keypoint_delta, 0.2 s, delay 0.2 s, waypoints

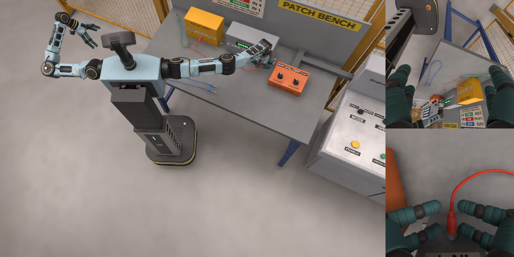R 252 1710 1026, 1 100 2, -88 0 48, 19, tips 19 -18 109, 19 17 109, -19 19 109, -19 -19 109. L -798 1455 1154, 52 85 -1, 2 0 100, 112, tips 19 66 131, 19 -66 131, -19 -66 131, -19 66 131. Base. Camera 2659, -11 94 33, 99 12 0

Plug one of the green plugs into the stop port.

R478468489537500477464501517t500477517i500527521m500525521r500475521 L500500500500500501500500501t500500500i500500500m500500500r500500500 B500500500
